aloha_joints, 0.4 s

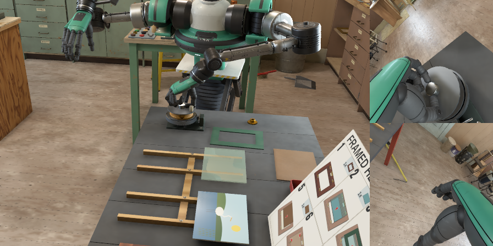R joints 55 75 -19 116 -107 88 -150, 489 -348 245, 0 0 -100, 100 0 0, 96, tips 15 -12 123, 21 106 124, 4 106 125, -13 107 122, -28 104 102. L joints 103 40 -103 107 104 -45 -22, 452 1 67, -1 1 -100, -14 99 1, 15, tips 17 -25 106, 18 -68 107, 6 -43 73, -10 -41 65, -21 -40 59. Torso joints 218. Base. Camera 1649 354 644, -86 -24 -45, -28 96 3
[1.793, 0.702, -1.793, 1.861, 1.808, -0.784, -0.392, 0.16, 0.017, -0.025, 0.106, 0.018, -0.068, 0.107, 0.006, -0.043, 0.073, -0.010, -0.041, 0.065, -0.021, -0.040, 0.059, 0.958, 1.315, -0.328, 2.024, -1.871, 1.536, -2.622, 1.00, 0.015, -0.012, 0.123, 0.021, 0.106, 0.124, 0.004, 0.106, 0.125, -0.013, 0.107, 0.122, -0.028, 0.104, 0.102, 0.218, 0.000, 0.000, 0.000]

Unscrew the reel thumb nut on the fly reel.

[1.602, 0.462, -1.547, 1.454, 2.092, -1.370, -1.360, 0.16, 0.017, -0.025, 0.106, 0.018, -0.068, 0.107, 0.006, -0.044, 0.073, -0.010, -0.040, 0.065, -0.021, -0.040, 0.059, 0.959, 1.316, -0.326, 2.025, -1.868, 1.538, -2.622, 1.00, 0.015, -0.012, 0.123, 0.021, 0.106, 0.124, 0.004, 0.106, 0.125, -0.013, 0.107, 0.122, -0.028, 0.104, 0.102, 0.217, 0.000, 0.000, 0.000]
